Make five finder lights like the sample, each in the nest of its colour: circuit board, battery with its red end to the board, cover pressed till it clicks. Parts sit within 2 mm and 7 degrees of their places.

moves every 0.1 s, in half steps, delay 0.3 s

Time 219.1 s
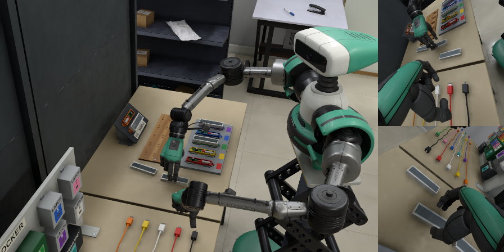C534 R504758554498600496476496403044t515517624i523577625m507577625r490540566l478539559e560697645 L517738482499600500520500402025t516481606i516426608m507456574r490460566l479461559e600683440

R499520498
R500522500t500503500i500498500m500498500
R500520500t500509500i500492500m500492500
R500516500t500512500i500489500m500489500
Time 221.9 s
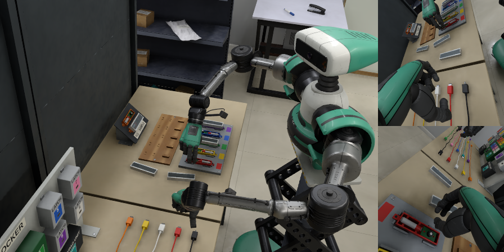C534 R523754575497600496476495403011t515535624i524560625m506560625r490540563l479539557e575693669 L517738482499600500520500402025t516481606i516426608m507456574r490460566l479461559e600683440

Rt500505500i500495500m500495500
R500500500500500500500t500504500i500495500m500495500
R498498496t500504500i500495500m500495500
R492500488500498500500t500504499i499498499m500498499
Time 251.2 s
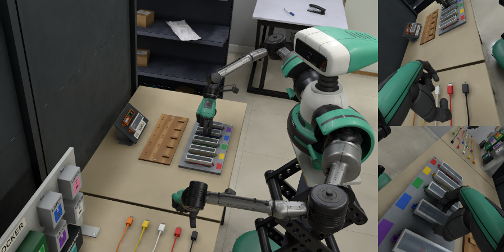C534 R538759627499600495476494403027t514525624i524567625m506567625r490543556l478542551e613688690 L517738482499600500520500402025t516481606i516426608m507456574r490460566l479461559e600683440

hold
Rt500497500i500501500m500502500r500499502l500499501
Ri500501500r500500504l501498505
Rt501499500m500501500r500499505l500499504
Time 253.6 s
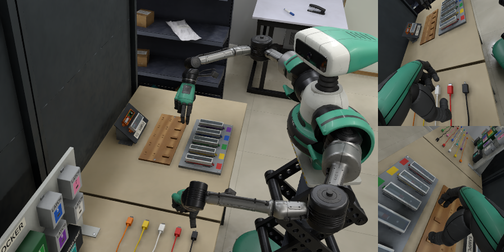C534 R514740625499600499476499403065t515507624i524587625m506587625r490540565l478539559e593687683 L517738482499600500520500402025t516481606i516426608m507456574r490460566l479461559e600683440

hold
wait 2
R500502500
hold
hold
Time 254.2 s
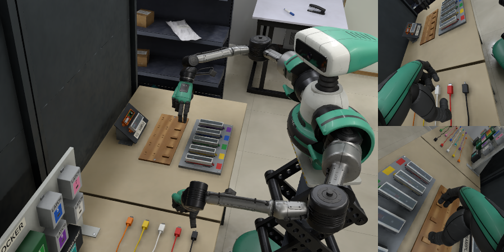C534 R513739624499600499476499403065t515507624i524587625m506587625r490540565l478539559e592687682 L517738482499600500520500402025t516481606i516426608m507456574r490460566l479461559e600683440

hold
hold
hold
hold
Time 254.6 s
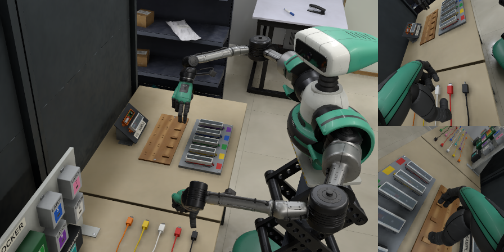C534 R512739624499600499476499403065t515507624i524587625m506587625r490540565l478539559e592687682 L517738482499600500520500402025t516481606i516426608m507456574r490460566l479461559e600683440

hold
hold
hold
hold
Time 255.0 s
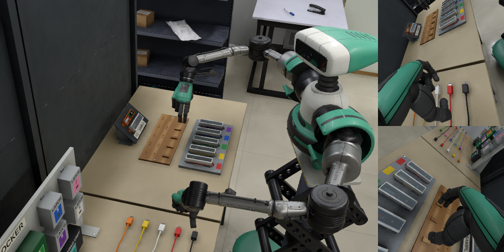C534 R512739624499600499476499403065t515507624i524587625m506587625r490540565l478539559e592687682 L517738482499600500520500402025t516481606i516426608m507456574r490460566l479461559e600683440

hold
hold
hold
hold
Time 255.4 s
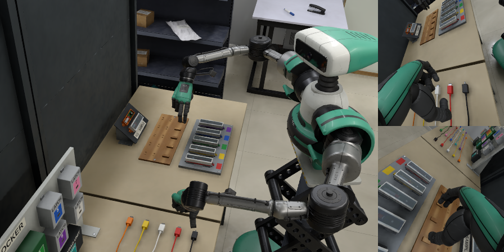C534 R512739624499600499476499403065t515507624i524587625m506587625r490540565l478539559e592687682 L517738482499600500520500402025t516481606i516426608m507456574r490460566l479461559e600683440

done
